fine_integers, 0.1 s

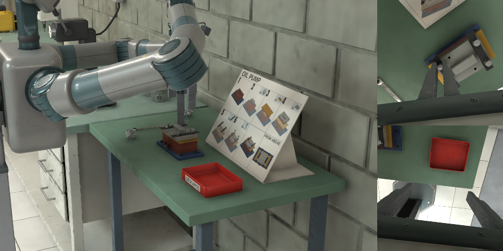R 428 -282 280, 0 0 -100, 0 -100 0, 128. L 577 60 94, 0 0 -100, -43 -90 0, 12. Camera -258 -1834 756, 40 86 -31, 91 -42 0
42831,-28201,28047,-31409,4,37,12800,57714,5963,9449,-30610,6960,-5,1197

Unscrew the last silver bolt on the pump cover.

42828,-28206,28046,-31414,4,22,12800,57724,5950,9546,-31269,-2703,21,0
